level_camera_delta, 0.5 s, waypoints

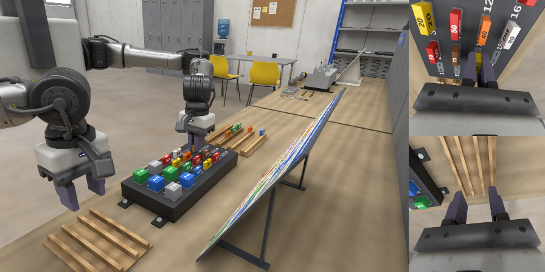R -201 274 357, 0 100 0, -55 0 -84, 40. L -13 334 681, 0 100 0, -84 0 54, 8. Base. Camera 409, 1 41 91, 100 -3 0

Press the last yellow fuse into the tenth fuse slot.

R500500500 L500510500500500500492 B500500500
